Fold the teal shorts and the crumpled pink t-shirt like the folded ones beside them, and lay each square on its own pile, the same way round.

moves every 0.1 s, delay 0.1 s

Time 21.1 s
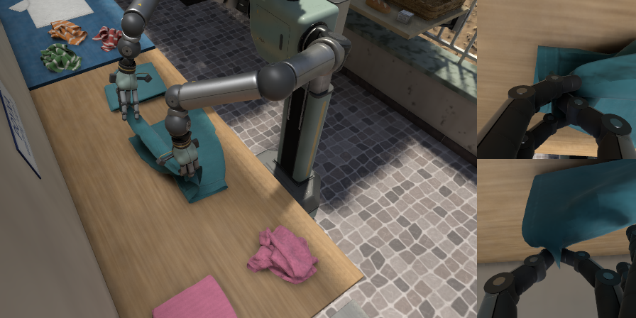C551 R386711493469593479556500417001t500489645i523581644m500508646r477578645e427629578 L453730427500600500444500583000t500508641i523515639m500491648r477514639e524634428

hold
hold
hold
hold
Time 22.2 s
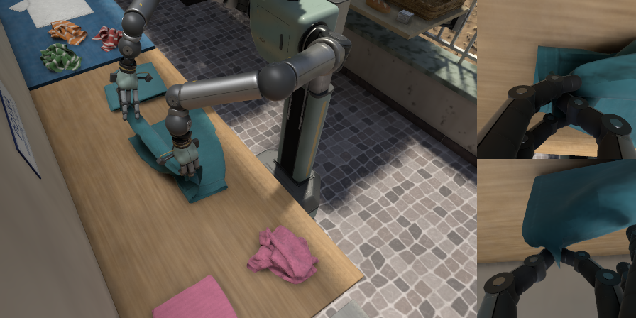C551 R388711494469593479556500417001t500489645i523581644m500508646r477578645e427629581 L454730427499600499444501583000t500508641i523515639m500491648r477515639e526634427

R525501516 L510502507499500503500t500480488
R527504517 L511503508498500503500
R529506518 L511504508498500503500m500525488
R531507519e500499513 L512506508498500504500
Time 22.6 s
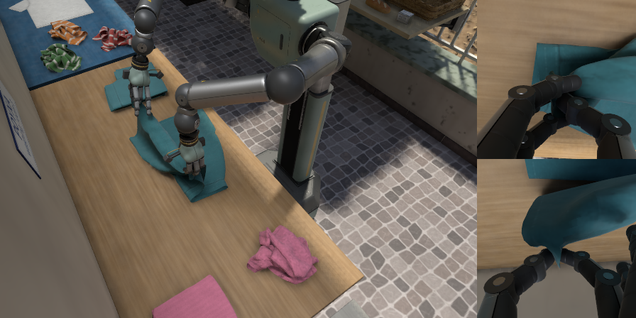C551 R397712500469593479556500417001t500489645i523581644m500508646r477578645e426629587 L457731430496600497444500583000t500507641i523515639m500491648r477515639e529634424

R533508520 L513507509498500504500
R535510521 L513507510498500504500
R536512522 L513507509498500504500
R535514523 L513508509498500504500
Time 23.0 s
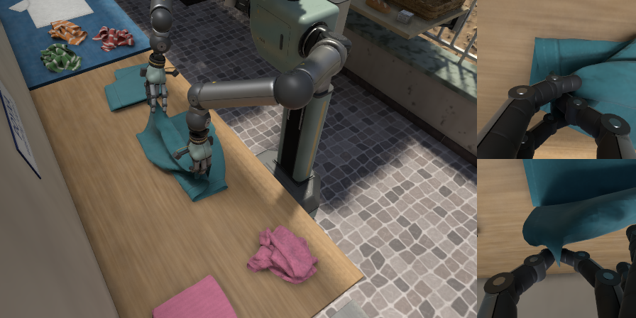C551 R411716509469593479556500417001t500489645i523581644m500508646r477578645e426629594 L462734433490599493444500583000t500507641i523515638m500491649r477515639e535635420

R535516522e499505506 L512509508497500504500
R535520522e498507504 L512510508497500504500
R535523521e497509501 L512511508498500504500
R534525521e497511496 L512512507498500503500
